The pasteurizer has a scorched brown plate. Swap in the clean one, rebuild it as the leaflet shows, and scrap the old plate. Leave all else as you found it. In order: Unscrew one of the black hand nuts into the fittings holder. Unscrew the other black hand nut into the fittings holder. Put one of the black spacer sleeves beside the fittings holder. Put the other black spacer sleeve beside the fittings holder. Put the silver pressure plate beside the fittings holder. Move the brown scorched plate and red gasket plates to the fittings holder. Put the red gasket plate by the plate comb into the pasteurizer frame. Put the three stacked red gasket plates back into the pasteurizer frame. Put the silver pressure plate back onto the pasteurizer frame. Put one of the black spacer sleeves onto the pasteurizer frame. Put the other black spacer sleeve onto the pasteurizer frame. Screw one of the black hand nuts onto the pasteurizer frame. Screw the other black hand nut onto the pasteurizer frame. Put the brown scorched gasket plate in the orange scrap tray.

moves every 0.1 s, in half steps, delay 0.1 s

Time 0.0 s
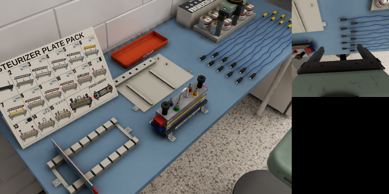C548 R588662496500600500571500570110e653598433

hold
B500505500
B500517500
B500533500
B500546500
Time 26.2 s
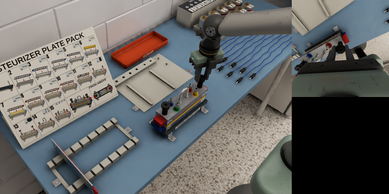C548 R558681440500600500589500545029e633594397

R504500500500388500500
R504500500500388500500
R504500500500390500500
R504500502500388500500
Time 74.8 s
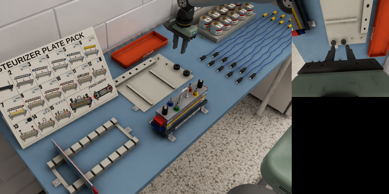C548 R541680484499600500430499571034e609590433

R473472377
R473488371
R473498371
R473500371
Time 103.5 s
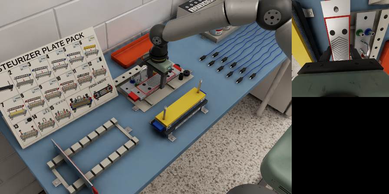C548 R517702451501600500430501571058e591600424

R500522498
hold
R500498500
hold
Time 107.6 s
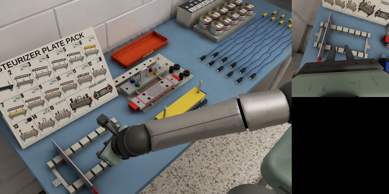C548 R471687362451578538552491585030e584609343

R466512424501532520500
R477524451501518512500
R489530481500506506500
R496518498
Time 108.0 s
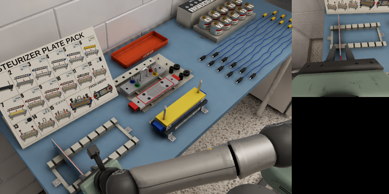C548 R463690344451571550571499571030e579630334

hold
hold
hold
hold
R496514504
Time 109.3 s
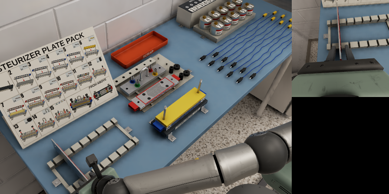C548 R460705348451571550572500570030e575641336

hold
hold
R502500500500500500470
hold
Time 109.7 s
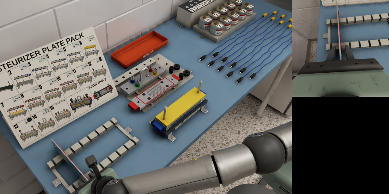C548 R459707348451571550572500570030e574642336

hold
hold
hold
hold
R500486500
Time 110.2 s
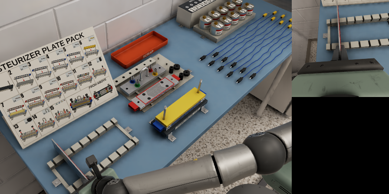C548 R459707348450571550571500570005e574642336

R500474500
R500462500
R500458500
R500462500
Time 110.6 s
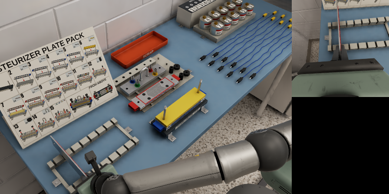C548 R459701348451571550572500570005e575639336

R500470500
R498482500
hold
R500500500
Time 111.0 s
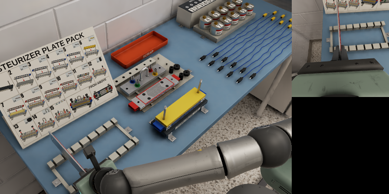C548 R459695348451571550572500570005e575636337

hold
R500496498
R500478500
R502454502
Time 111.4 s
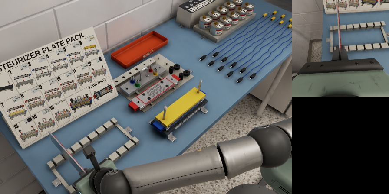C548 R459695348451571550572500570005e575636337

R513424509504500496500
R529406520511500489500
R562414541521498479500
R593440561530498468500
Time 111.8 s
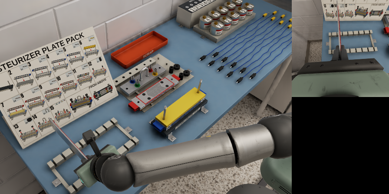C548 R464678352455571554571492570005e578626338

R610468576538498462500
R616488580540498458500
R619496582540500458500
R619494582542500458500e547470471
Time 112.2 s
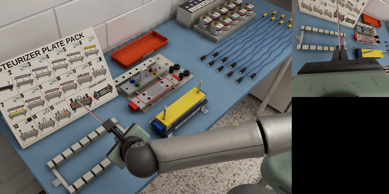C548 R489671368474565572561454564005e590610333

R618494580542500458500e547476471
R618494580542500458500e543480476
R619492582540498458500e541484476
R616492580540498456500
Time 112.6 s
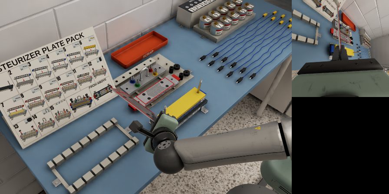C548 R515670385491546588539420546005e600603328

R616496578542500458500
R612504576540500460500
R602532569536498462500
R585562559532498466500
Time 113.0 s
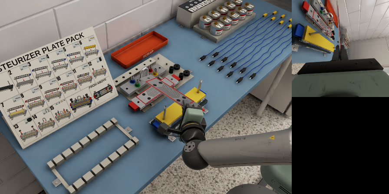C548 R541670402500520598510403520005e608602322

R556584537523500479500
R531594520511502489500
R513578509
R504554504
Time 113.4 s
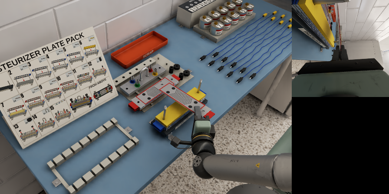C548 R552689409502506600495400506005e602618314

R502534500500500500500
R500524500
R500512500
R500502500500498500529
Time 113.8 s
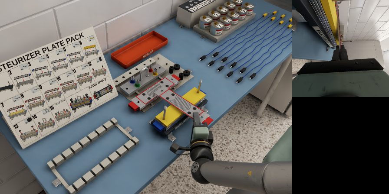C548 R552696409502506600495400506005e599625313

hold
hold
hold
hold
hold
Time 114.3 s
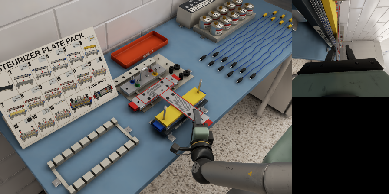C548 R552696409501506600495400506034e599625313

R499500480
R500500458
R501502444
R501496442e512482499
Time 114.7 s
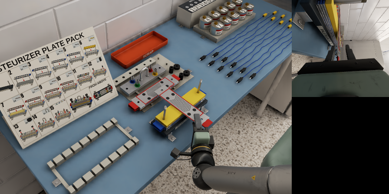C548 R552696403501506600495400506034e601625312

R500468454e513456513
R499436476496502502534e514428529
R498414502482510507500e517396555
R493410526465518514500
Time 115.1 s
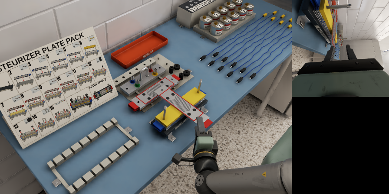C548 R552686395502509600496401509054e604615315

R489446551443528525500
R483488563424538534500
R477510565416542539500
R475516561414542539500
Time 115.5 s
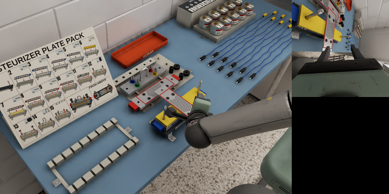C548 R549677406518556581524418552068e606589339

R473516556416538537500
R471512552420538536500
R472522546428534534500
R474536539437530529500
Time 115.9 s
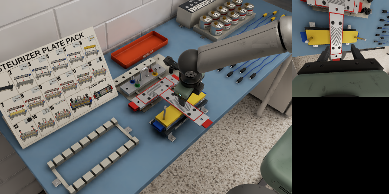C548 R543681419511596526561473574068e607576370

R483544525459520518500
R493544510480508509500
R498530498
R502514500
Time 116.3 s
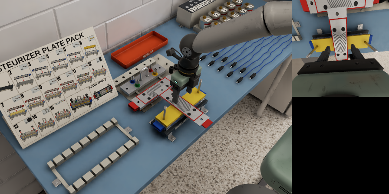C548 R540689423500600500572500569068e603577386

hold
hold
hold
R500512498
R502524498
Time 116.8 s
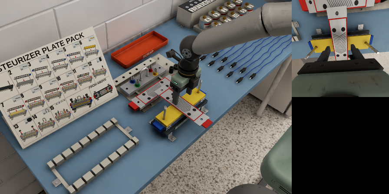C548 R540690423500600500572500569068e603578386

R502530498
R502530500498498500500
R500526500
R500518500
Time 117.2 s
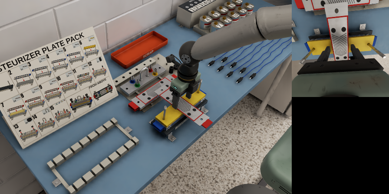C548 R540696423500600500572500570068e600580387

R500510498
hold
hold
R500498500500500500460
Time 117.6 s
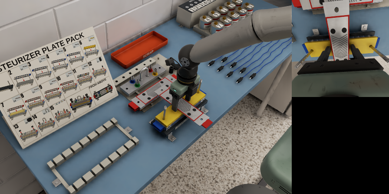C548 R540699423500600499571500570068e599581387

R500500500500500500460
R500500500500500500460
R500500500500500500490
R500500500500500500490
R500500500500500500490
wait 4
R500484500500496500500e506494492
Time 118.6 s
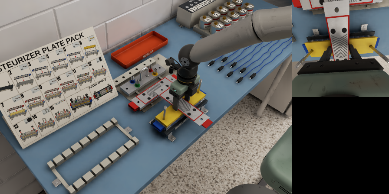C548 R540698423500600499571500570057e599581387

R500468500500490500500
R502454500500470500500
R500444500500446500500
R500434500500430500500
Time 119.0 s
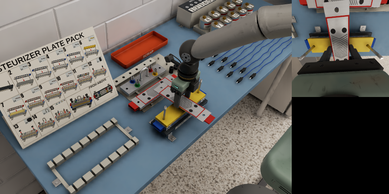C548 R540692423500600499563500578057e602578387

R502432498500420500500
R502444500500420500500
R500462500500424500500
R500484498500420498500
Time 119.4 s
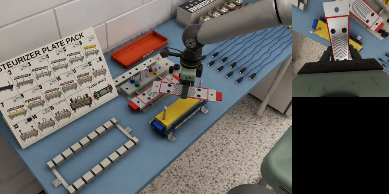C548 R541678423500600500509500600057e610573390

R502496498500416500500
R502502500500428500500
R502502500500444500500
R500502500500458500500
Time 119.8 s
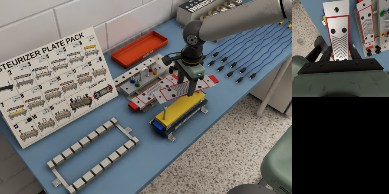C548 R541676422501600500451500587057e613572393

R500502500500468500500e498500498
R500510498500480500500
R500516498
hold
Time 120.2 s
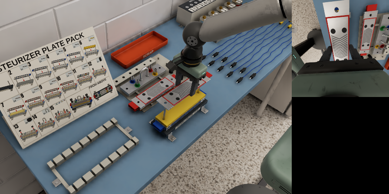C548 R541678422501600500431500572057e612572393

R500502500500500500500
hold
hold
R500504502
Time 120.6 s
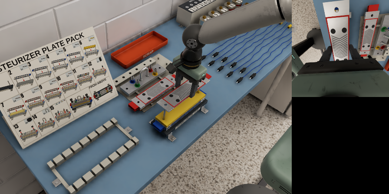C548 R541679422501600500430500572057e612573393

R500508504500498500500
R500512502
R502514500
R500516500
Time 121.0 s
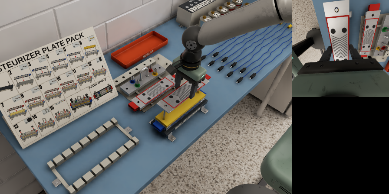C548 R541681423501600501430500571057e611573394

R500514500
R498510498
R498502496
R502500498
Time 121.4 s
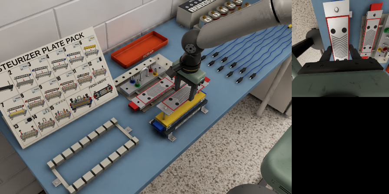C548 R541684423501600500430500571057e609574394

R504498498
R504498502
R502500506500500500500
R498500504
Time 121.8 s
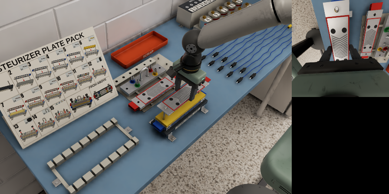C548 R541684423501600500430500571057e610574394

R494500502
R498502500
R500504498
hold
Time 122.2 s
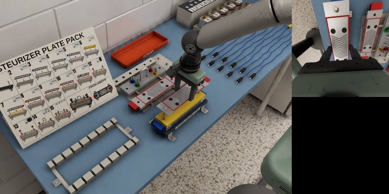C548 R541684423501600501430500571057e609574394

hold
hold
R500512500
R500526500
R500536500
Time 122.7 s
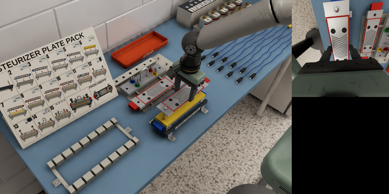C548 R541686423501600501430500571057e609575394

R500538500
R500538500
R500536502
R502528500
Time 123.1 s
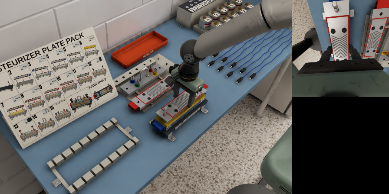C548 R541694423501600501430500571057e605577396

R500518500
R500508500
R500502500500500500511
R500502500
